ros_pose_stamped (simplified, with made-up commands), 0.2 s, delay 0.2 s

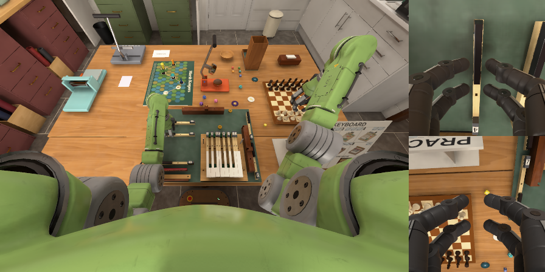R 504 -441 1063, 0 0 -100, 1 100 0, 17, tips 18 -17 146, 18 17 147, -18 16 147, -18 -16 147. L 485 202 855, 0 0 -100, 100 0 0, 18, tips 18 17 147, 18 -17 147, -18 -17 147, -18 17 147. Base. Head 0 63. Camera 96 -1 1564, 45 0 -89, 0 -100 0
right_pose: {position: {x: 0.5038, y: -0.4406, z: 1.0628}, orientation: {x: -0.006, y: -1.000, z: -0.001, w: 0.001}}
right_gripper: {position: 0.0173}
right_thumb: {thumb_x: 0.0184, thumb_y: -0.0167, thumb_z: 0.1461}
right_index: {index_x: 0.0184, index_y: 0.0166, index_z: 0.1468}
right_middle: {middle_x: -0.0184, middle_y: 0.0160, middle_z: 0.1466}
right_ring: {ring_x: -0.0184, ring_y: -0.0165, ring_z: 0.1467}
left_pose: {position: {x: 0.4847, y: 0.2019, z: 0.8550}, orientation: {x: -0.706, y: -0.708, z: 0.000, w: 0.003}}
left_gripper: {position: 0.0178}
left_thumb: {thumb_x: 0.0185, thumb_y: 0.0171, thumb_z: 0.1466}
left_index: {index_x: 0.0184, index_y: -0.0167, index_z: 0.1466}
left_middle: {middle_x: -0.0184, middle_y: -0.0167, middle_z: 0.1469}
left_ring: {ring_x: -0.0184, ring_y: 0.0166, ring_z: 0.1466}
base: {forward: 0.0000, left: 0.0000, turn_left: 0.000}
head: {pan: 0.000, tilt: 1.101}

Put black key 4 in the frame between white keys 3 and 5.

right_pose: {position: {x: 0.5040, y: -0.4406, z: 1.0627}, orientation: {x: -0.006, y: -1.000, z: -0.001, w: 0.001}}
right_gripper: {position: 0.0174}
right_thumb: {thumb_x: 0.0184, thumb_y: -0.0168, thumb_z: 0.1461}
right_index: {index_x: 0.0184, index_y: 0.0161, index_z: 0.1467}
right_middle: {middle_x: -0.0184, middle_y: 0.0163, middle_z: 0.1467}
right_ring: {ring_x: -0.0184, ring_y: -0.0163, ring_z: 0.1468}
left_pose: {position: {x: 0.4852, y: 0.2027, z: 0.8335}, orientation: {x: -0.706, y: -0.708, z: -0.002, w: 0.002}}
left_gripper: {position: 0.0182}
left_thumb: {thumb_x: 0.0184, thumb_y: 0.0173, thumb_z: 0.1467}
left_index: {index_x: 0.0184, index_y: -0.0172, index_z: 0.1469}
left_middle: {middle_x: -0.0184, middle_y: -0.0170, middle_z: 0.1470}
left_ring: {ring_x: -0.0184, ring_y: 0.0170, ring_z: 0.1470}
base: {forward: -0.0001, left: 0.0001, turn_left: 0.000}
head: {pan: 0.000, tilt: 1.098}
